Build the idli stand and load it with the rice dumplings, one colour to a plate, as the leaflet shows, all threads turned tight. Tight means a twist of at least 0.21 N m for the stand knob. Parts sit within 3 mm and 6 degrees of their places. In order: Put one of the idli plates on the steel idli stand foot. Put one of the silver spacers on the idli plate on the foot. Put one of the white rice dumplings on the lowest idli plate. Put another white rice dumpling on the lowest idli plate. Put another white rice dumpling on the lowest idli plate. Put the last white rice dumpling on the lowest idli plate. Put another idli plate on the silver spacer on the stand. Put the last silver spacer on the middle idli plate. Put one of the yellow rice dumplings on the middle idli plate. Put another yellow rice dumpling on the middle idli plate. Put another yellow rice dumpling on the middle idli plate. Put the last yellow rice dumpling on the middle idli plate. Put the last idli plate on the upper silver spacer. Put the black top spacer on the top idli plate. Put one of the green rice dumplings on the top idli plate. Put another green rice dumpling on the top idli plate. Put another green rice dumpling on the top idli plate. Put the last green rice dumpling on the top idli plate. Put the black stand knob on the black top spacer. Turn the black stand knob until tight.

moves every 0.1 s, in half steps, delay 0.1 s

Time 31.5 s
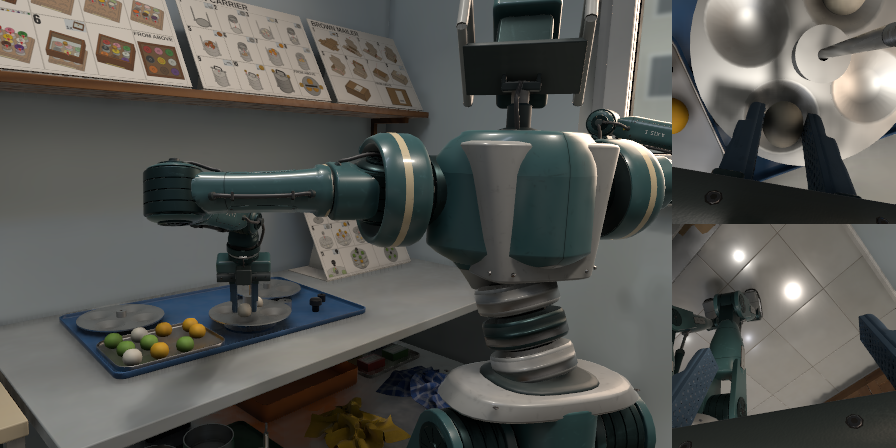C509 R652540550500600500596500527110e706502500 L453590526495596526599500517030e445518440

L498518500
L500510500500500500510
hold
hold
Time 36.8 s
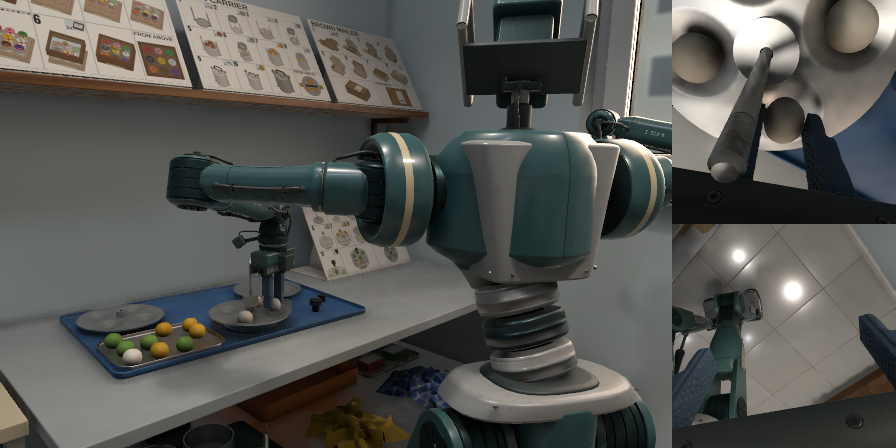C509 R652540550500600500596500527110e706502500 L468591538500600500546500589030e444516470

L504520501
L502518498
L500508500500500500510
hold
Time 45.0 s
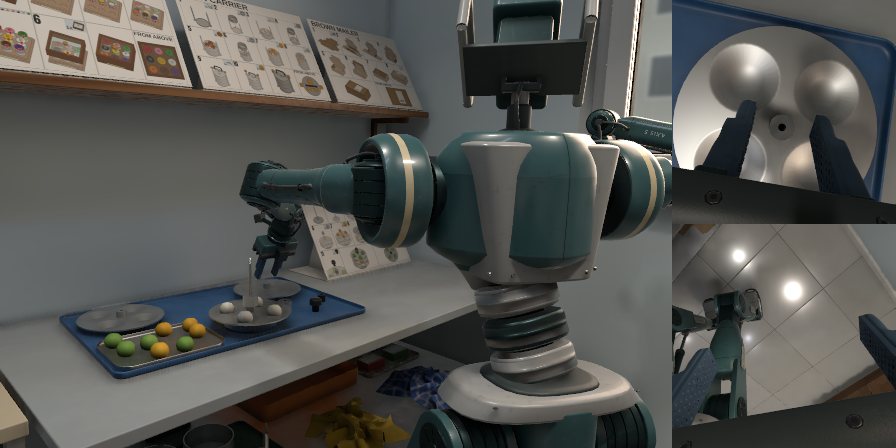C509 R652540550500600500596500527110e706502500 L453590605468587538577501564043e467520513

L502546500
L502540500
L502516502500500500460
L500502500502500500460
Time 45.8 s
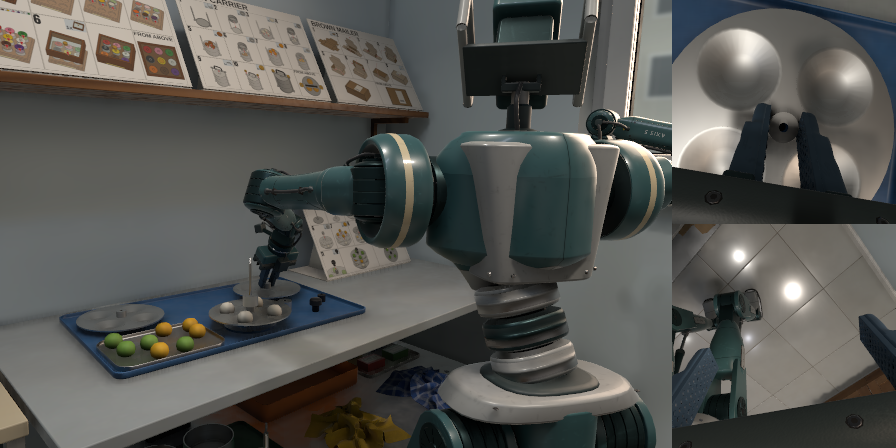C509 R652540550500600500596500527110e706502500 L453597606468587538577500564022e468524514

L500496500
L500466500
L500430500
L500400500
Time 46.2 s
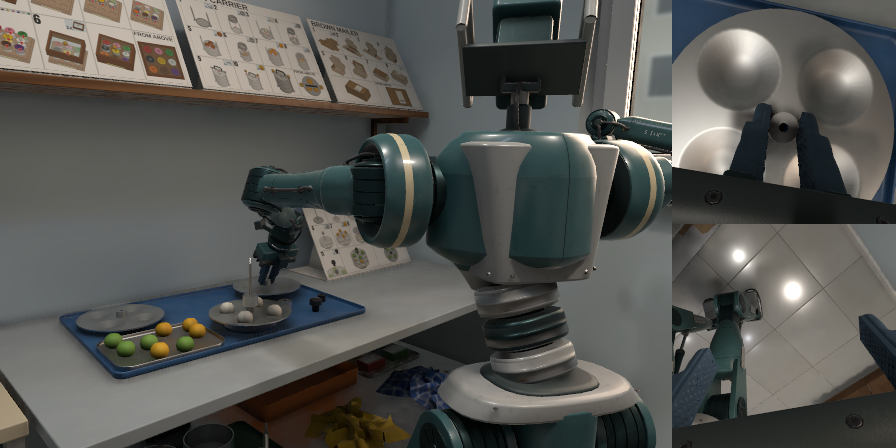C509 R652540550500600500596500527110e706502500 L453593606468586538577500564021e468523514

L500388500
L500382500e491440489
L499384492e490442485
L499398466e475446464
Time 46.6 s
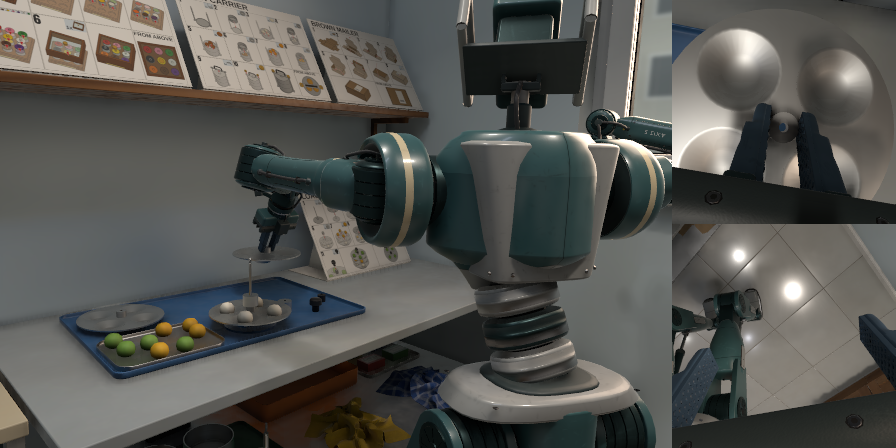C509 R652540550500600499596500527110e706502500 L453569605468587539577500564021e465512511

L499420433e458452440
L496450407e445468416
L497480389
L498496381
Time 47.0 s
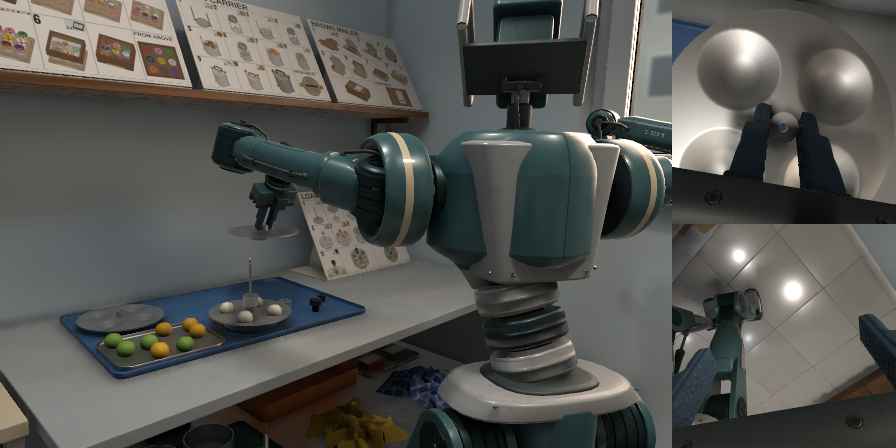C509 R652540550500600500596500527110e706502500 L453554593468586539577500564021e456502498

L498498381
L498496381
L498496381
L498498381
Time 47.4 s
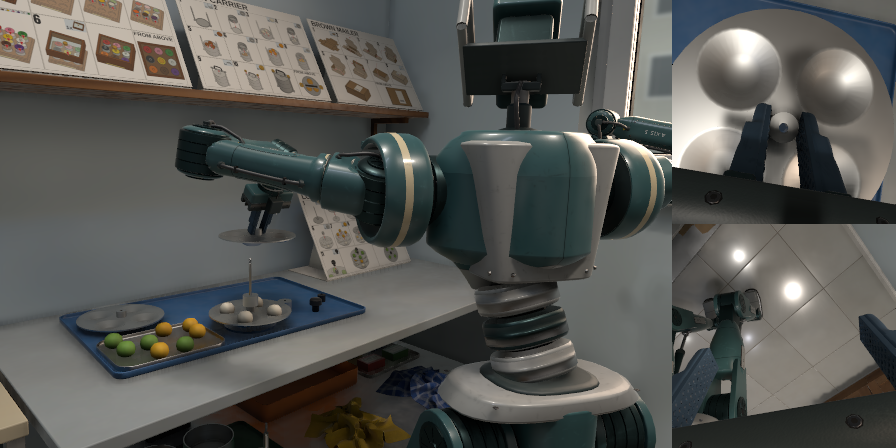C509 R652540550500600500596500527110e706502500 L453553568468586539577500564021e446503475

L497502385
L498512409
L498522437
L499520466
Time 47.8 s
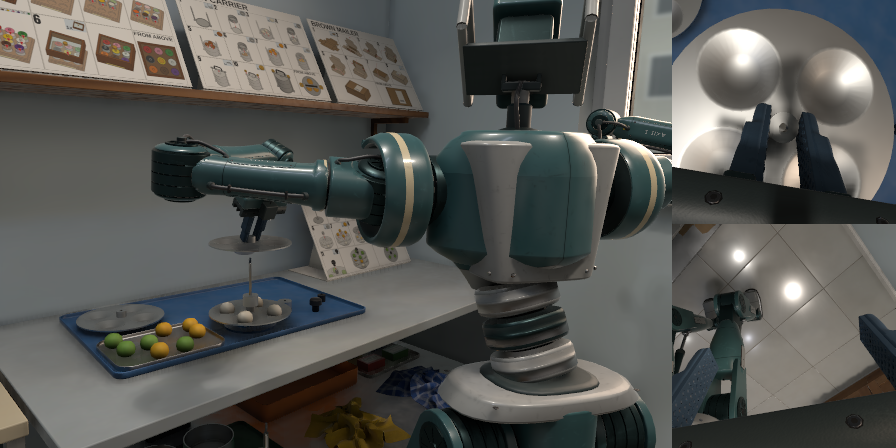C509 R652540550500600500596500527110e706502500 L453554543468586539577500564021e443510453

L500510484
hold
hold
hold
L502514502496500497500
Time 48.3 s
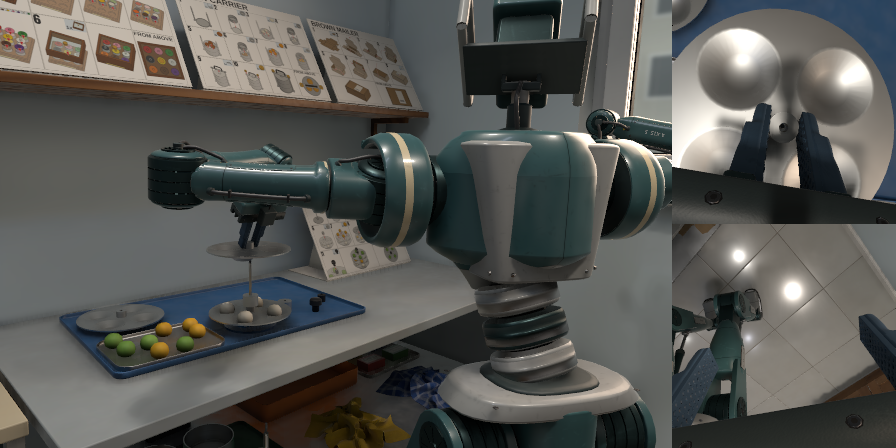C509 R652540550500600500596500527110e706502500 L453556540468587538577500564021e443513449

L503526504493500495500
L501528504495500495500
L500522502
L500520498
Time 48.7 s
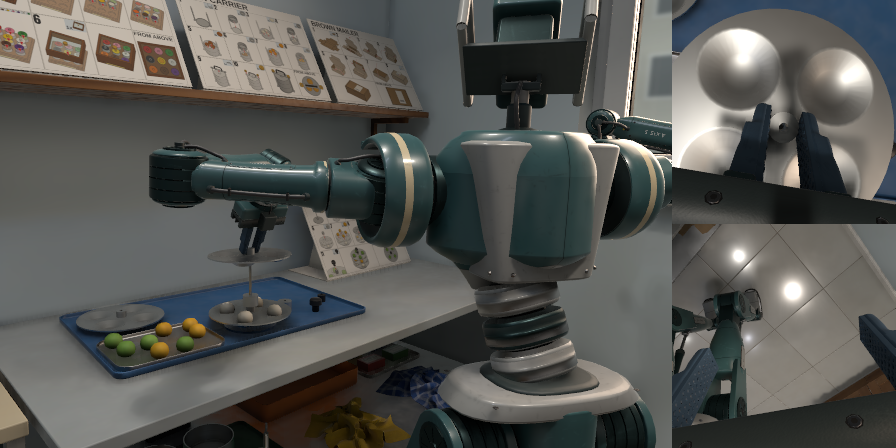C509 R652540550500600500596500527110e706502500 L453560540470589535577500564021e443513451

L500520500
L500522500
L500522500
L500514500
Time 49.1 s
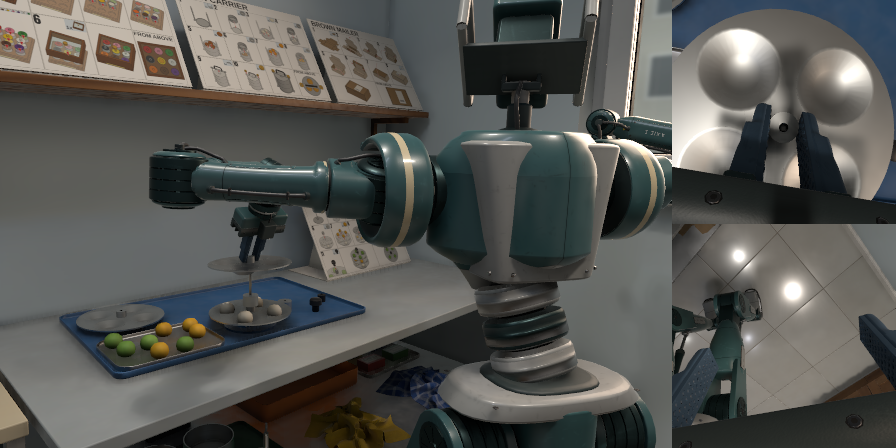C509 R652540550500600500596500527110e706502500 L453564540470589535577500564021e443513451

hold
hold
L500526500502500500500
L500552500504500503500e502502500
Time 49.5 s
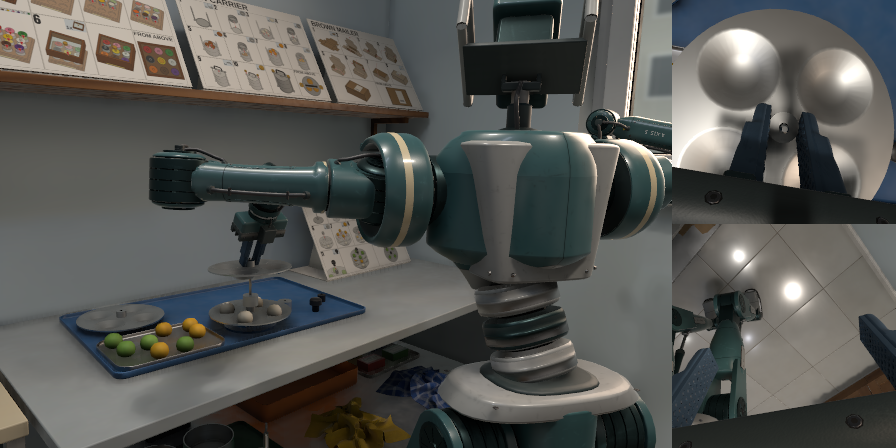C509 R652540550500600500596500527110e706502500 L453567540470589535577500564021e443514451

L500562500503500504500e497504504
L500556498504500503500e501504506
L500546498
L502530498502500500517
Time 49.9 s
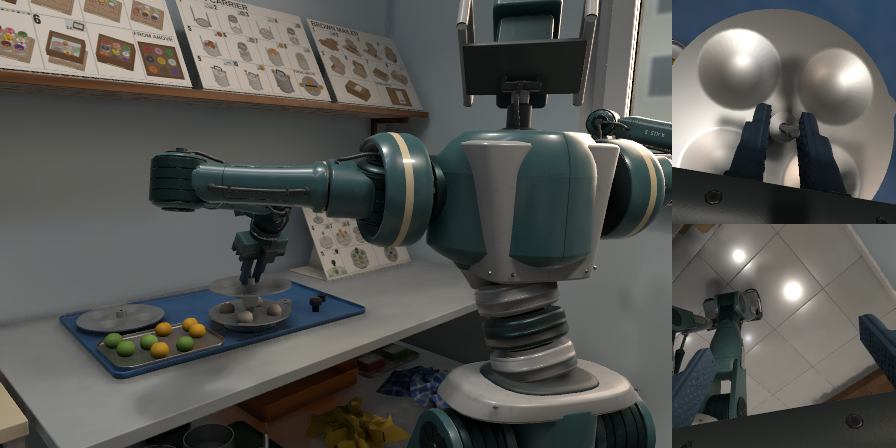C509 R652540550500600500596500527110e706502500 L453579540468587538577500564021e443515452

L502514498
hold
L500500500
L502498498500498500500
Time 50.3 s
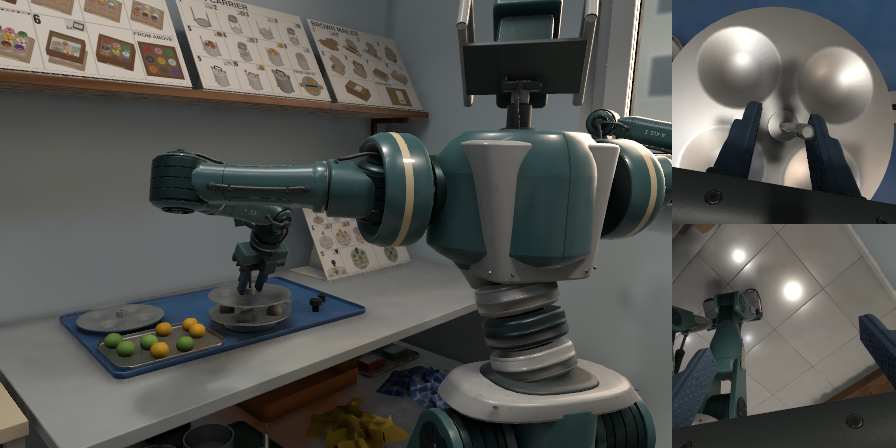C509 R652540550500600500596500527110e706502500 L453583540468587538577500564038e443515452

L517486496500486500500
L535474495500472500511
L542476506498456500500
L539484521498444500500
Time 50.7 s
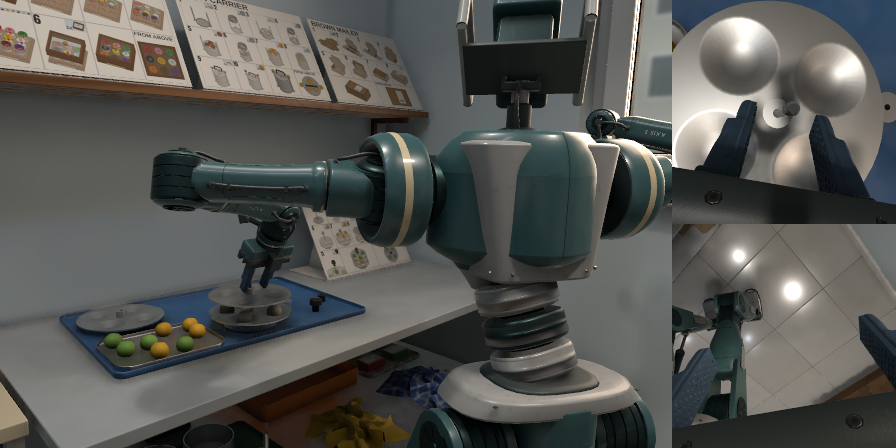C509 R652540550500600500596500527110e706502500 L457580539464587535570500572047e443514456

L536492533498438502500
L531492537500438502500e529478617
L527492540500438500500e536480606
L520492543500438500500
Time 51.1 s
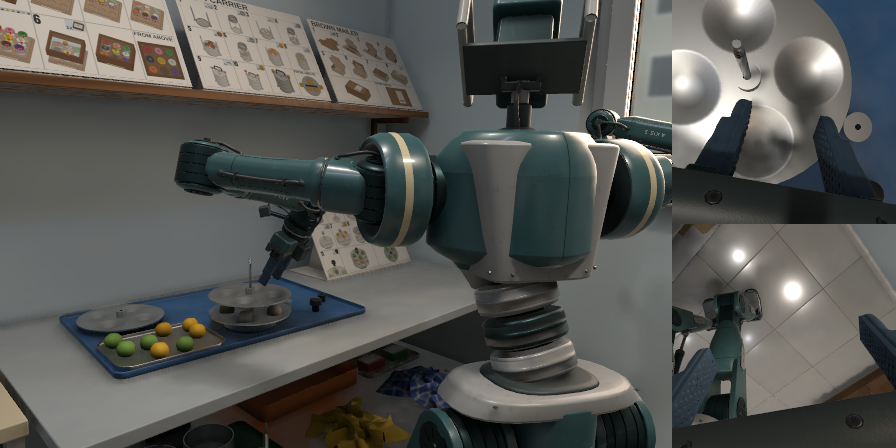C509 R652540550500600500596500527110e706502500 L465577545453587516533500594049e446510479

L516494547500438500500
L512494548500438500500
L507498551500440500500
L505506553500442500500
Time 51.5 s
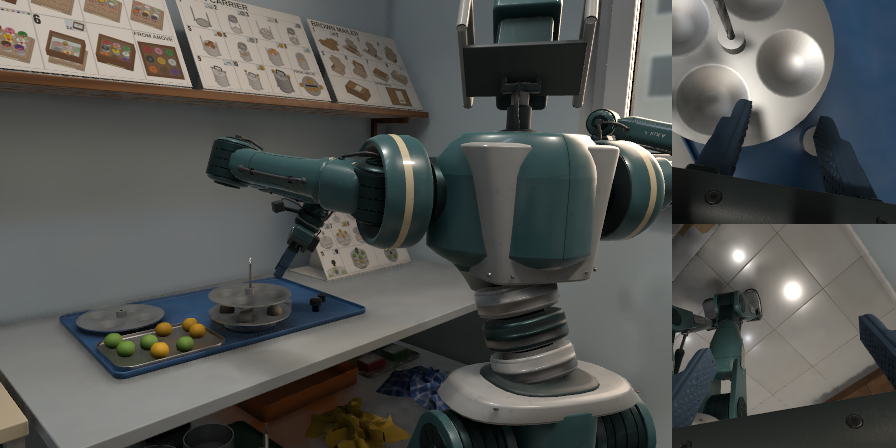C509 R652540550500600500596500527110e706503501 L468576555450587493487500599049e455509499

L503534549500448500500
L503562539502456500500
L501574524502474500500
L499566508
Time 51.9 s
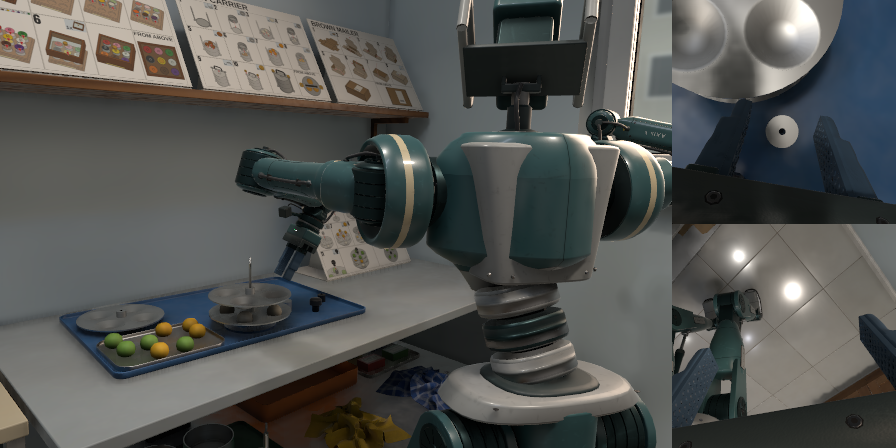C509 R652540550500600500596500527110e706503501 L469582565457587474450501587049e466515512

L498540500
L498514500
hold
L500500500500500500500
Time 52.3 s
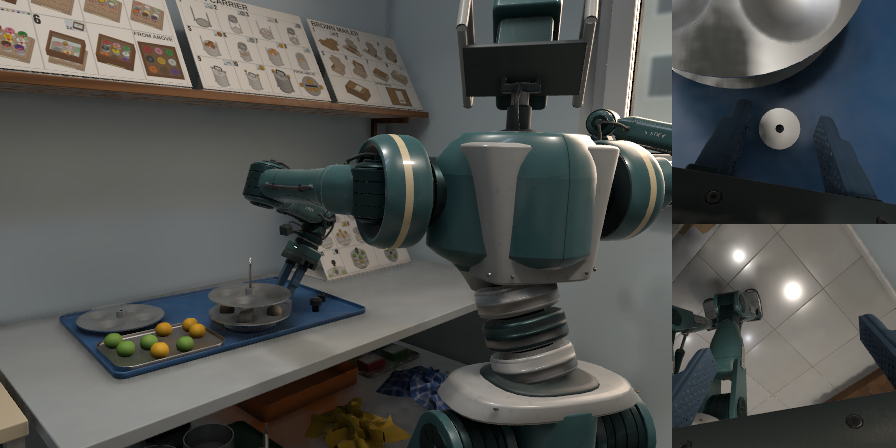C509 R652540550500600500596500527110e706503501 L469591566458587473447500585049e468520514

L500504500
L502524500
L502544500
L502536500
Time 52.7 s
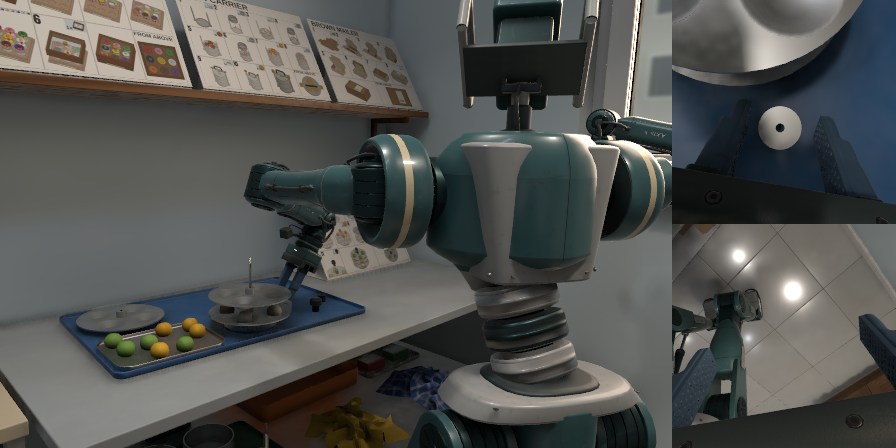C509 R652540550500600500596500527110e706503501 L470595566458587473447500585049e469521515

L500516500500500500460
L502504500500500500460
L500502500500500500460
L500500500500500500463
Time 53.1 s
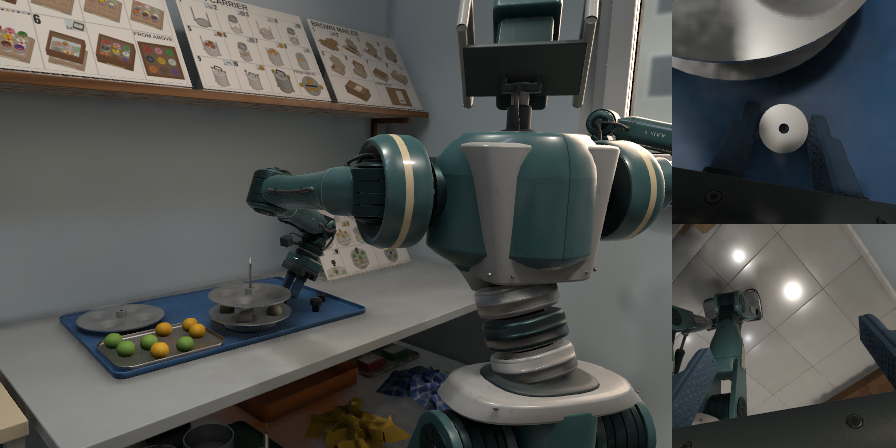C509 R652540550500600500596500527110e706503501 L470598566458587473446500584035e470524515

hold
hold
L500494500
L500464500
L500428500e489454492
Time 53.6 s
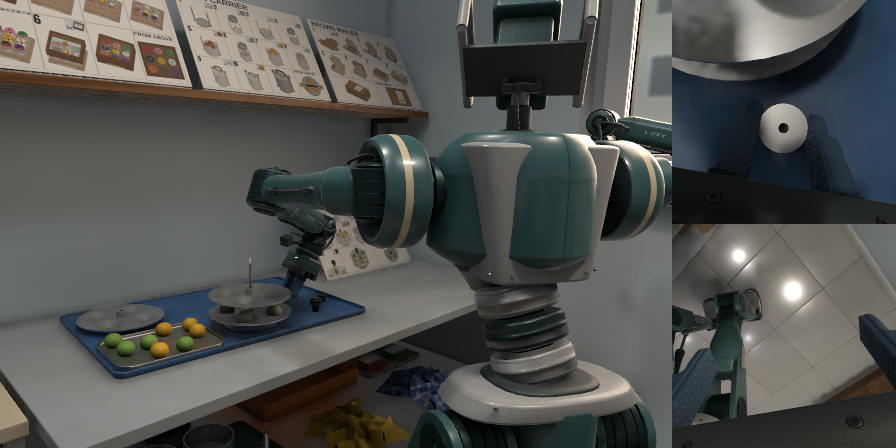C509 R652540550500600500596500527110e706503501 L470597566458586473446501584034e470524515

L498396500500502500500
L495380495500508500500
L487390480500528500500
L474410466500548500500
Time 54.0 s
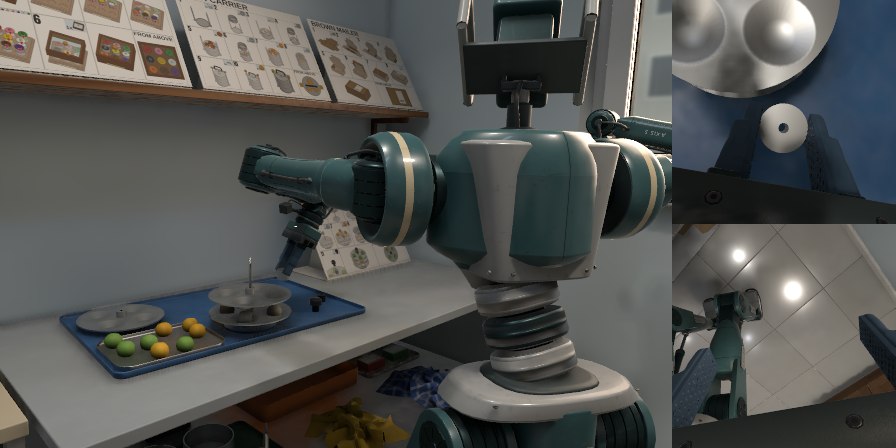C509 R652540550500600499596500527110e706502500 L469575566457587476451500587034e466512512

L467438457500560502500
L467460457500564500500
L470472456498566500500
L470474456498566500500
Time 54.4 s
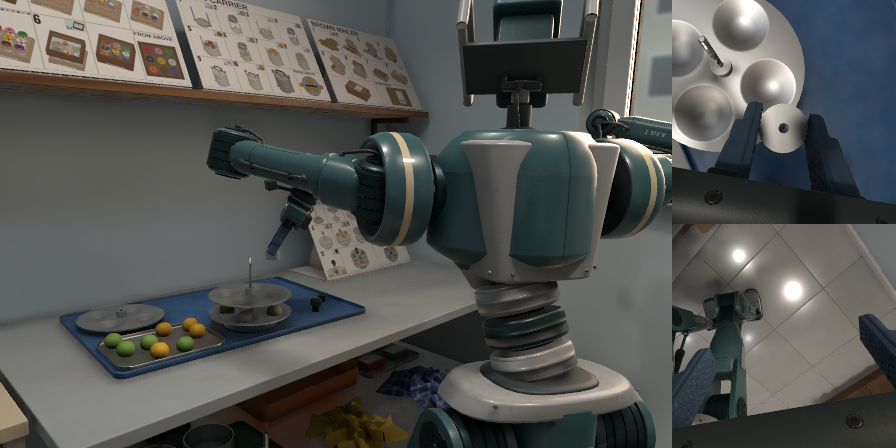C509 R652540550500600500596500527110e706502500 L462563557450587497494500600034e455504496

L472476456500566500500
L474476456500566500500
L474476456500566500500
L475480458500564500500
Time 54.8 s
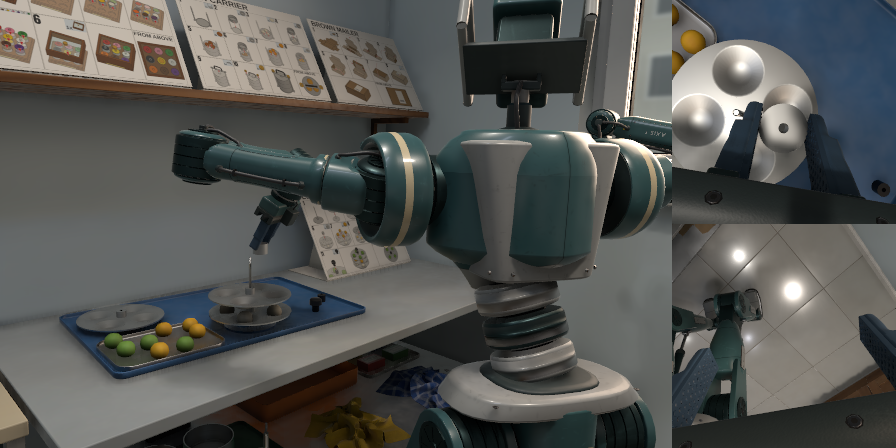C509 R652540550500600500596500527110e706502500 L457558547455587521542500591034e445505473

L480494465500560500500
L487508474500554502500
L494510485500534502500
hold
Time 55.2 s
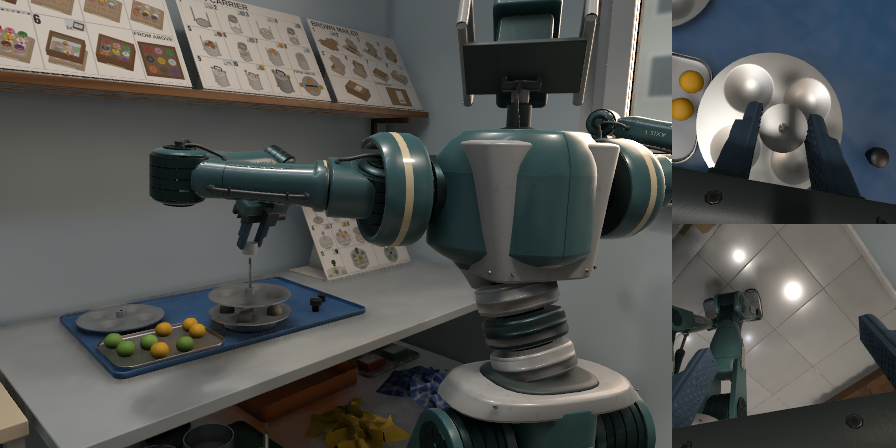C509 R652540550500600500596500527110e706502500 L453557540467586538575500566034e443512451

hold
hold
L500502502495500495500
L499506506491500493500
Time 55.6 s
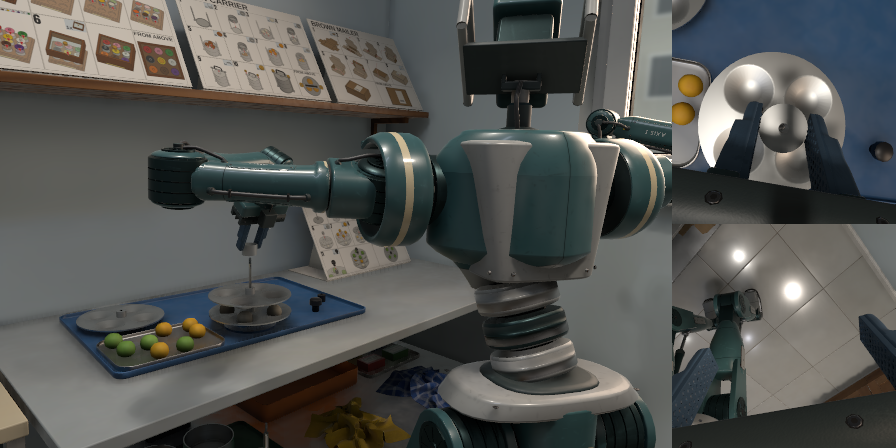C509 R652540550500600500596500527110e706502500 L453557540468586539577500564034e443513449

L499512506
L500518502498500498500
L500518500
L498518500
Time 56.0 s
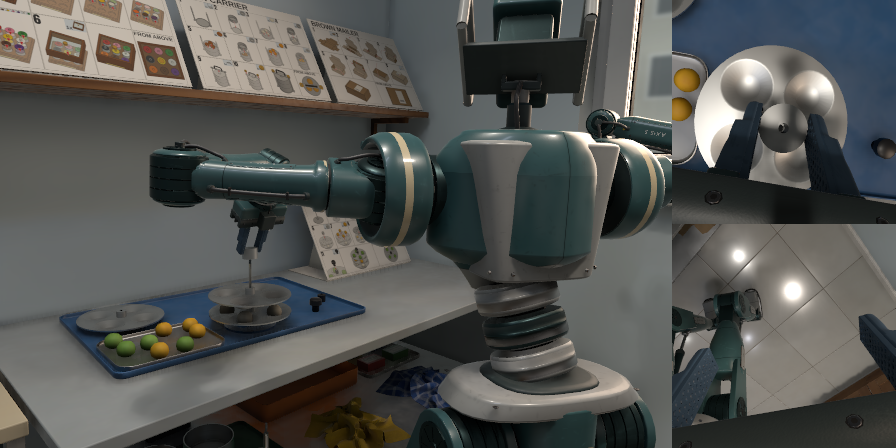C509 R652540550500600500596500527110e706502500 L453560541471589535577500564034e443512451

L500520500
L498520500
L498514502
hold
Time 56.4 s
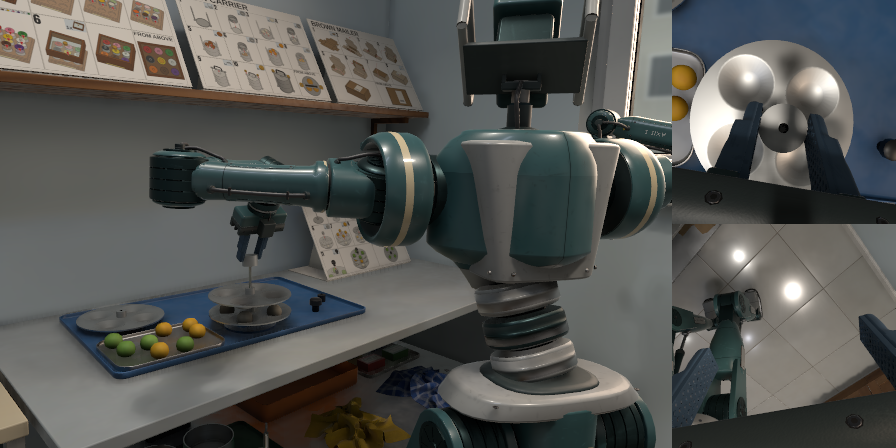C509 R652540550500600500596500527110e706502500 L453564541471589535577500564034e443513451

L498500502
hold
L498504502
L500520500502500502500
L500540500505500505500
L500548500505500505500
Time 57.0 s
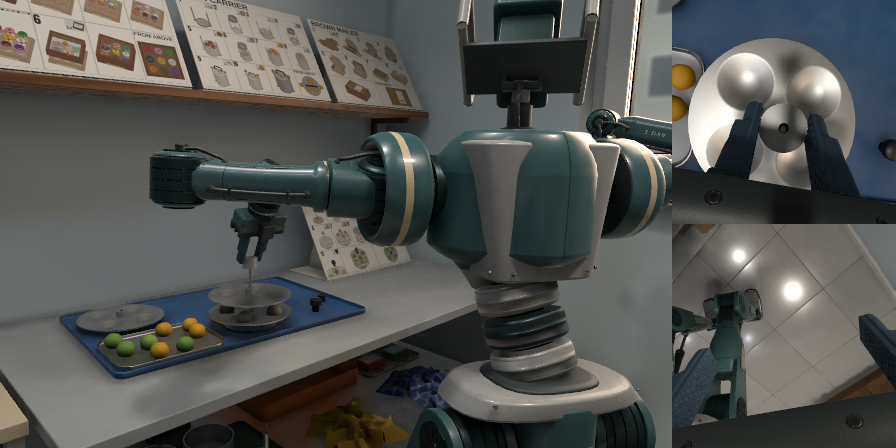C509 R652540550500600500596500527110e706502500 L453566541471589535577500564034e443514451

L500544498506500503500
L502534498
L502524498502500500511
L500510500
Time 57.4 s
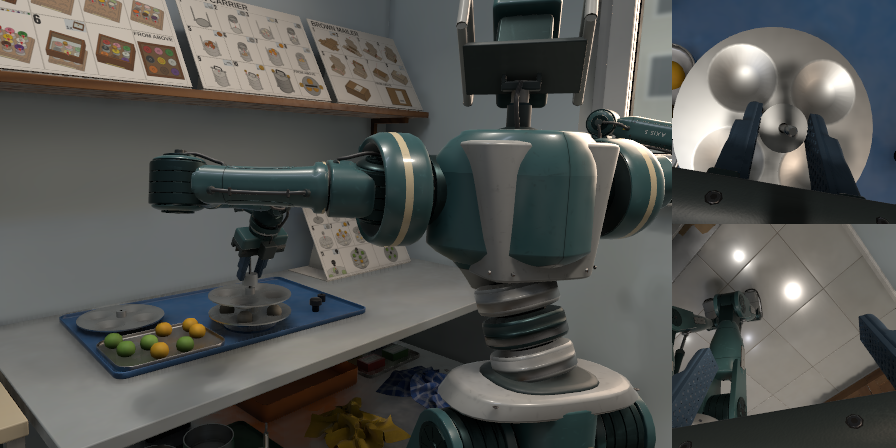C509 R652540550500600500596500527110e706502500 L453575540468587538577500564034e443515450

L500504500
hold
L502496498
L510472489
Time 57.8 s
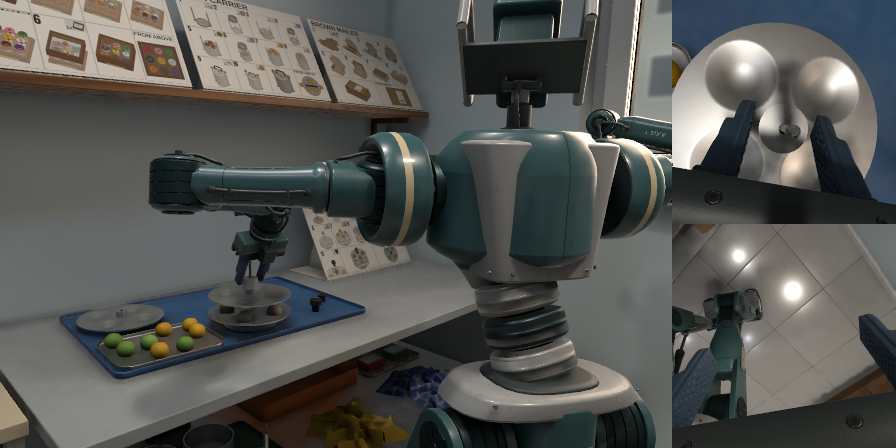C509 R652540550500600500596500527110e706502500 L453577540468587539577500564045e443516451

L515446476498500500500
L508432455494502497500
L492440438491504493500
L460482434483504488500
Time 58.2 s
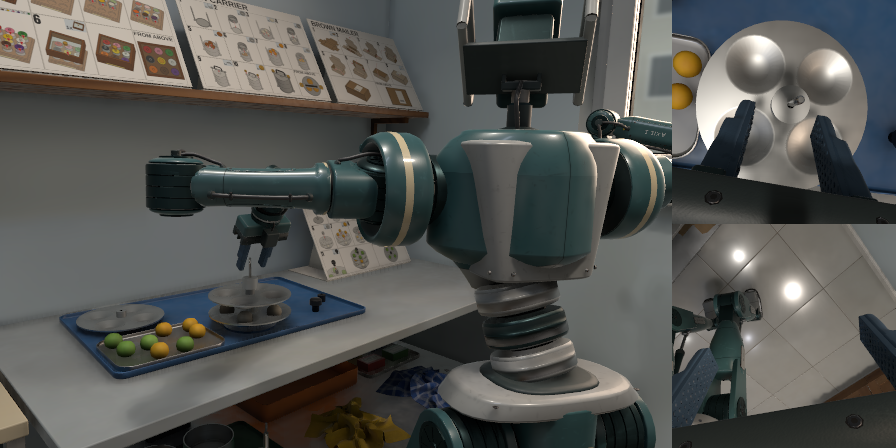C509 R652540550500600500596500527110e706502500 L455567535469587537577500564045e444516445

L430528438478506485500e516524444
L410556448476508483500e513520463
L405560459476508483500e506510487
L403556471476506483500
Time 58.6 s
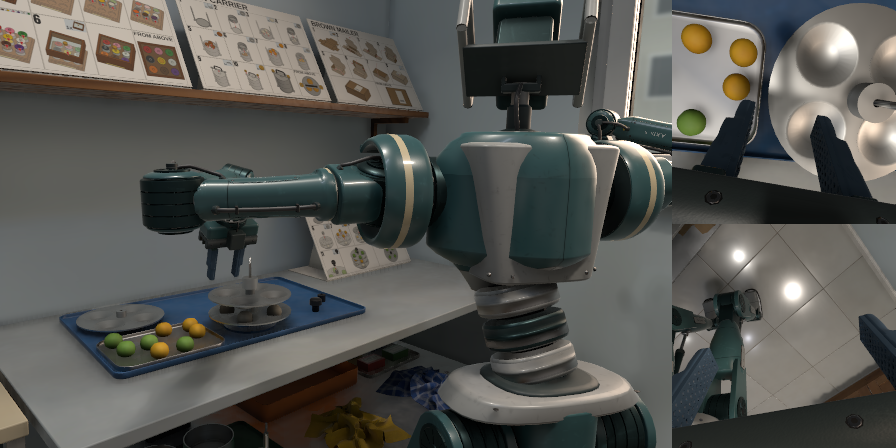C509 R652540550500600500596500527110e706503501 L440572521483596524581500559045e446520433

L402556481476506485500
L403558489478506487500
L410558494480506487500
L432554497483506490500
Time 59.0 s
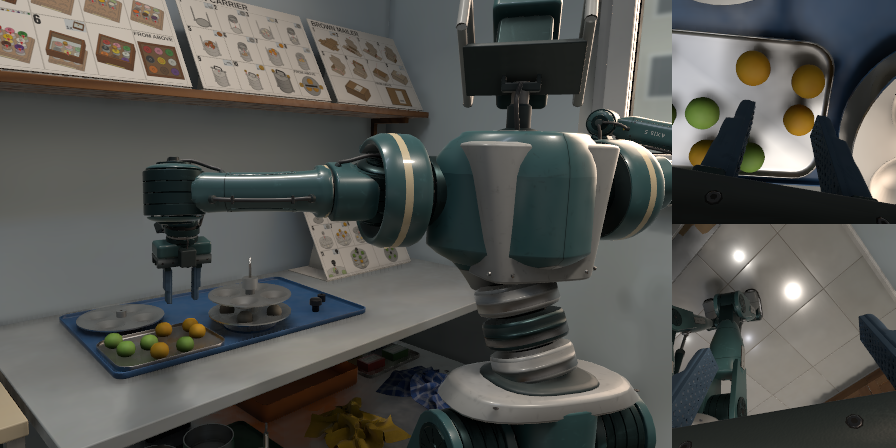C509 R652540550500600500596500527110e706502500 L419584517495600508583500556045e445518440

L460550499487504494500e494490556
L482530500e500494532
L494510499e501496510
hold
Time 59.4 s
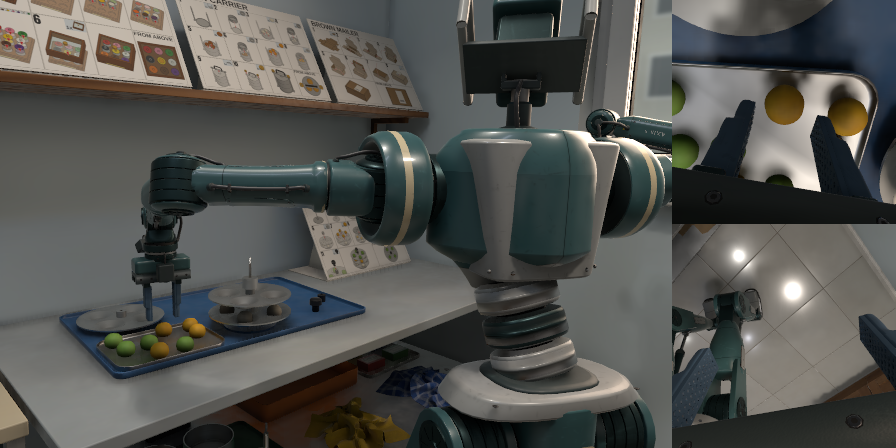C509 R652540550500600500596500527110e706501500 L412592516500600500584500554045e443516452

hold
L502526502500500500500
L502546502
L500538500
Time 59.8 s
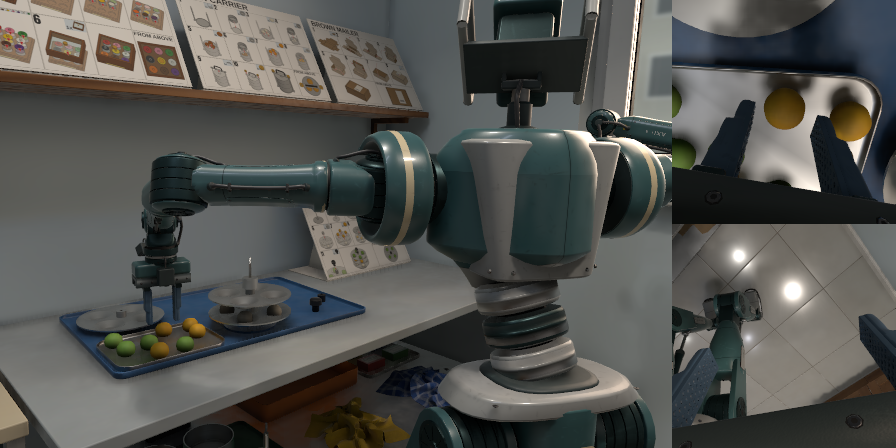C509 R652540550500600500596500527110e706501500 L412596516500600500584500554045e443516452

L500516500500500500485
hold
hold
hold
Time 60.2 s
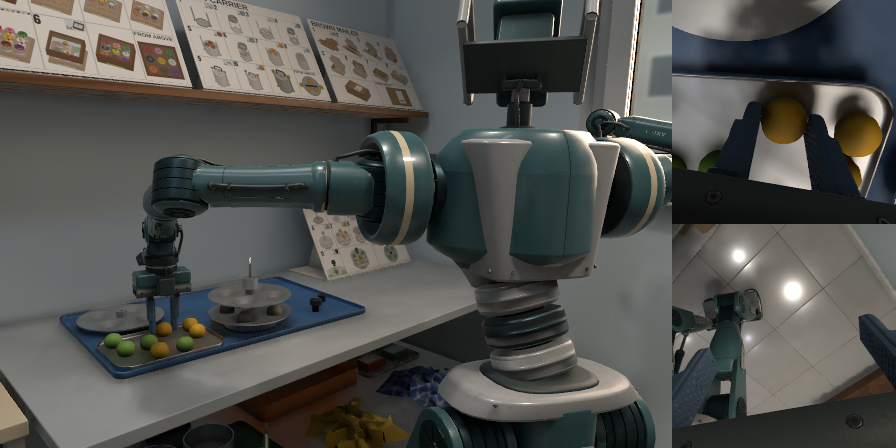C509 R652540550500600500596500527110e706501500 L412599516500600500584500554034e443517454

L502496500
L508468501500502500500
L522438505500504500500
L555424511500510500500
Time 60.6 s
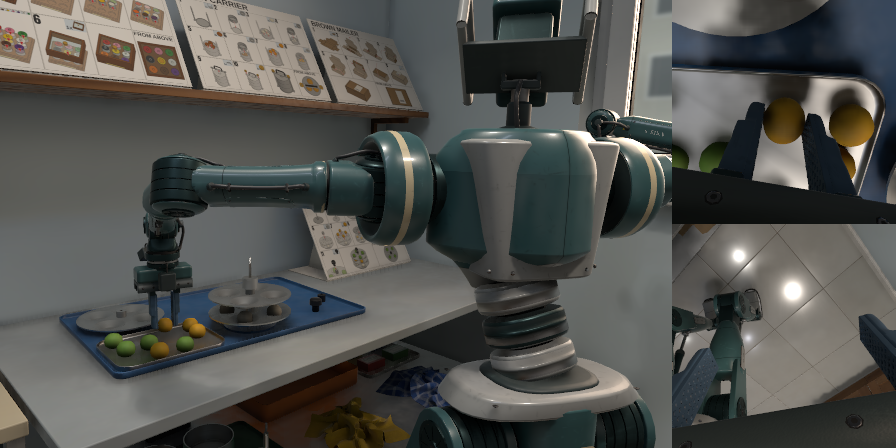C509 R652540550500600500596500527110e706501500 L412597517500600500585500553031e443516453

L588428518500514500500
L608436523500516500500
L614446523500518500500
L618456524498520498500
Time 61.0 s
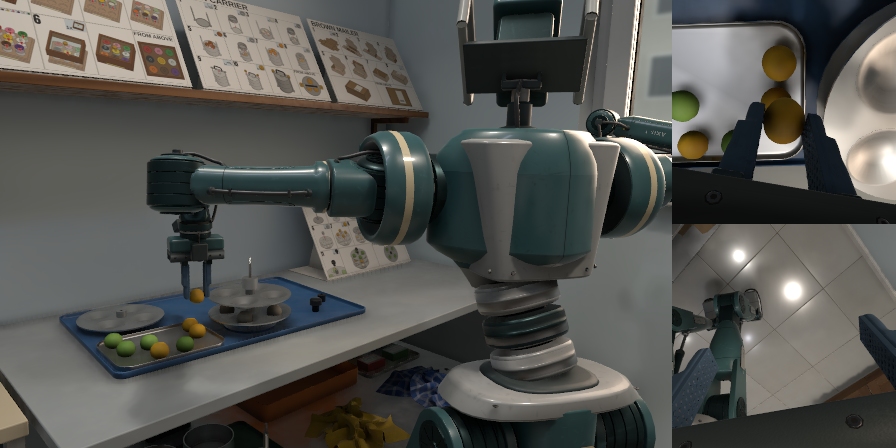C509 R652540550500600500596500527110e706501500 L429581520499600500589500545030e443515447

L614468523498520498500
L582502517500516498500
Re498500500 L545534508500512498500e500492518
L520536503e500494516
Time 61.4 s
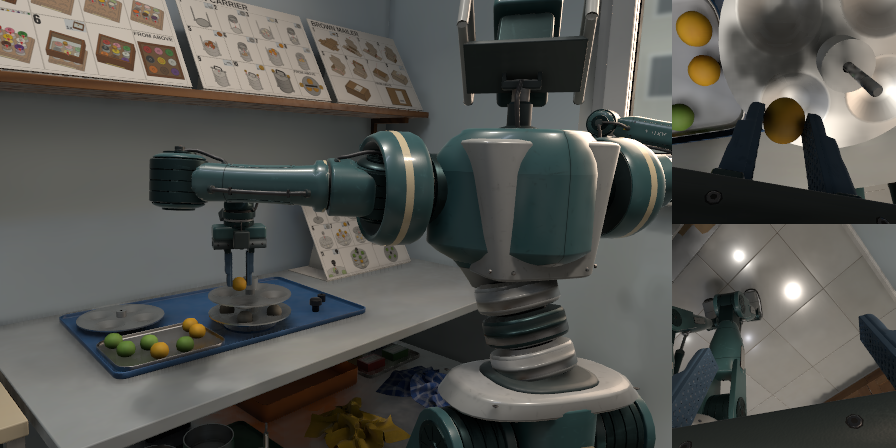C509 R652540550500600500596500527110e706501500 L452577525500600500595500532030e443514450

L506516503
hold
L500500500500502500500
L500500500
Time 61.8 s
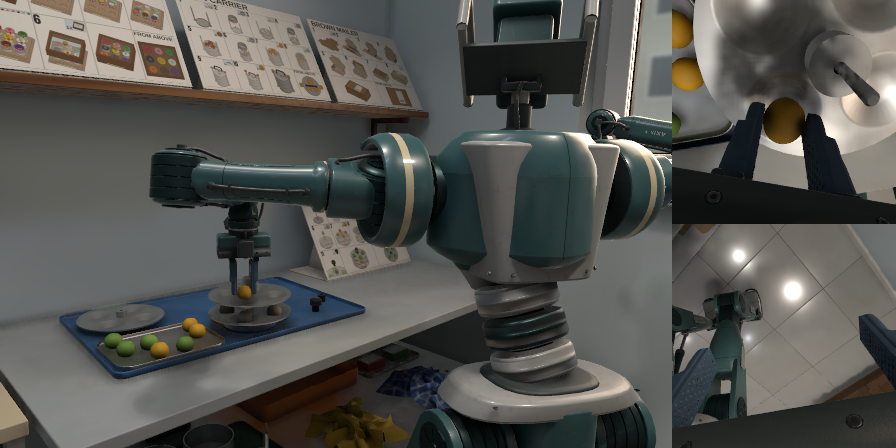C509 R652540550500600500596500527110e706501500 L453580525500600500595500530030e443513452

hold
L500502500
L500512498
L500522498
L500518500
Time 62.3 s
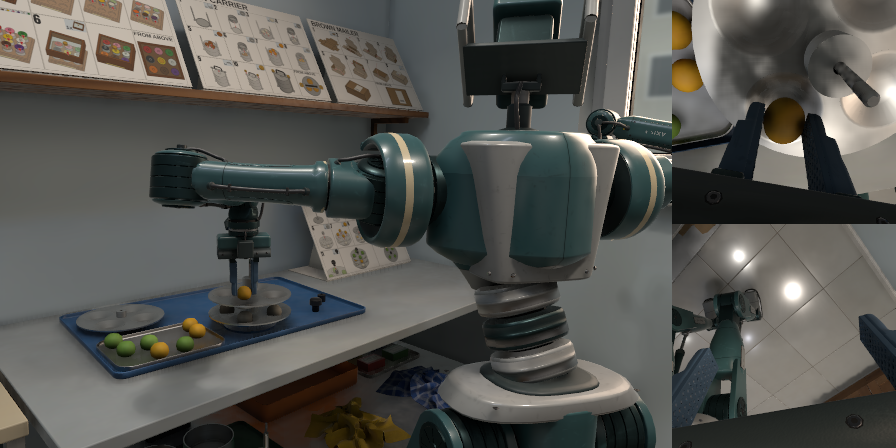C509 R652540550500600500596500527110e706501500 L453581525500600500596500529030e443514452

L500508500500500500510
L500502500
hold
hold
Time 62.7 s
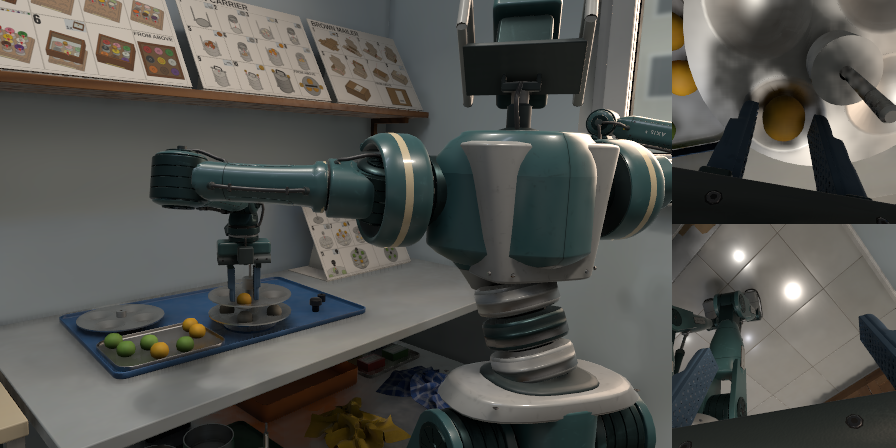C509 R652540550500600500596500527110e706501500 L453584525500600500596500529040e443514453

L498496500
L490466497500502500500
L475440491500508500504
L439448476500522500500
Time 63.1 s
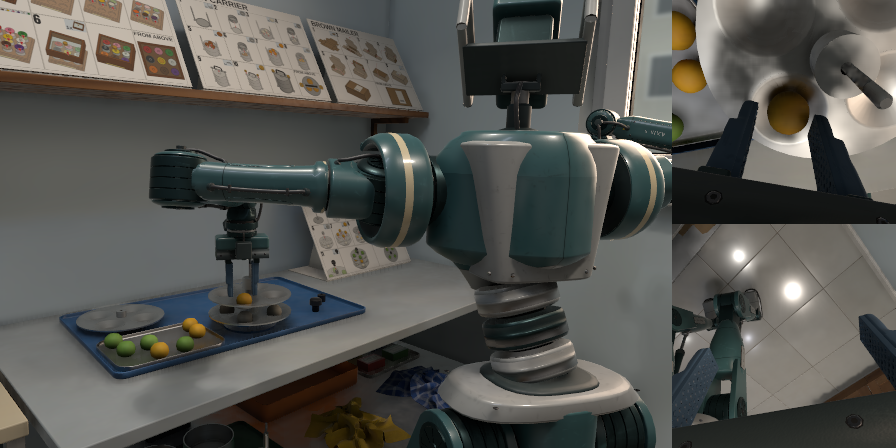C509 R652540550500600500596500527110e706501500 L452581525500600500596500529040e443514452

L404482461500534500500
L401532458500540500500
L420574465500540502500
L454586480500530502500
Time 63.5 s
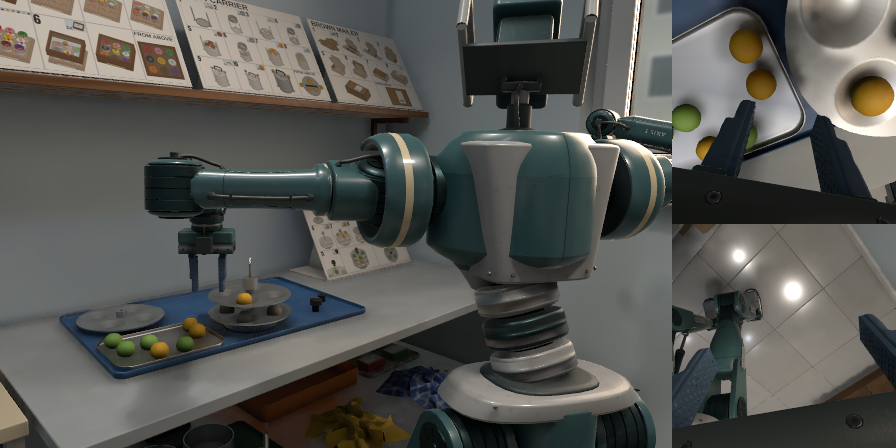C509 R652540550500600500596500527110e706501500 L436577518501600500600499508044e444516444

L485576494500520500500
L498546500500510500500
L500516500
hold
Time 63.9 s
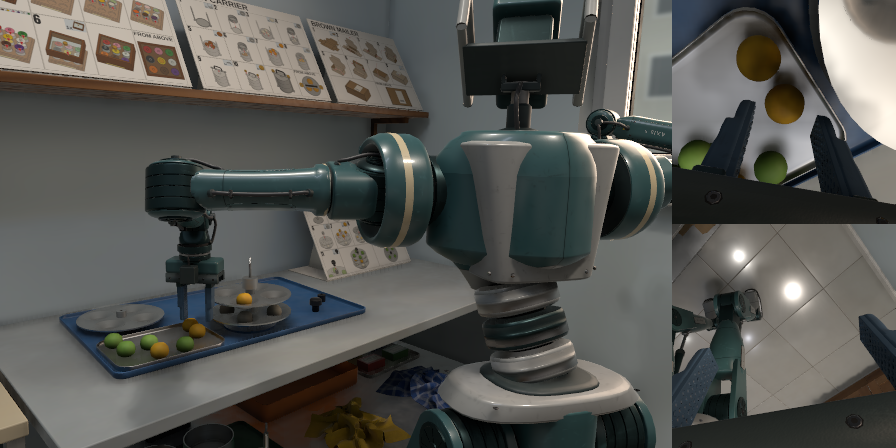C509 R652540550500600500596500527110e706501500 L430592515500600500600500491044e444517445

L502500500
hold
hold
L500524500
L500546502
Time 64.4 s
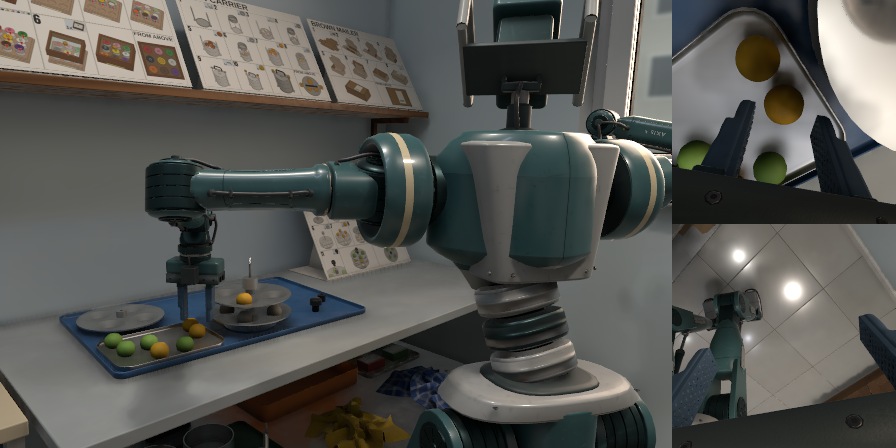C509 R652540550500600500596500527110e706501500 L430592515500600500600500491044e444517444

L500538502
L500516500500500500485
hold
hold
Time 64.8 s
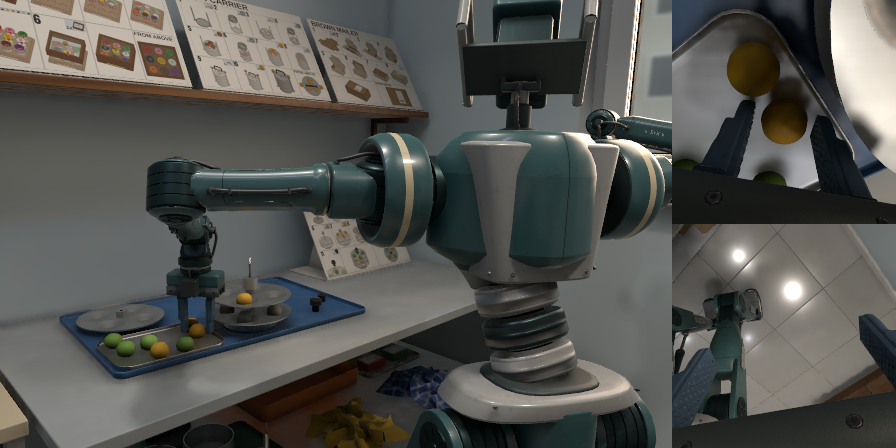C509 R652540550500600500596500527110e706501500 L430599516500600500600500491044e443518447

hold
L500496502
L500470502
L500440502
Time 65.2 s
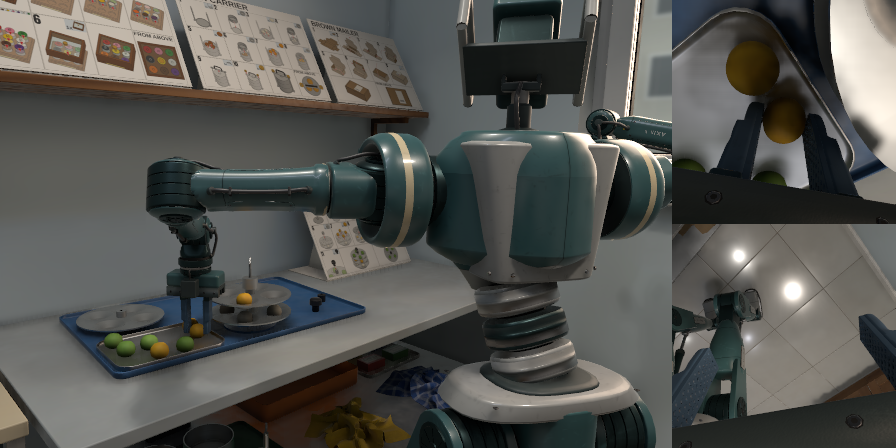C509 R652540550500600500596500527110e706501500 L430599515500600500600500491032e443518447

L499410506
L500398518
L501412551
L503438583e496466578
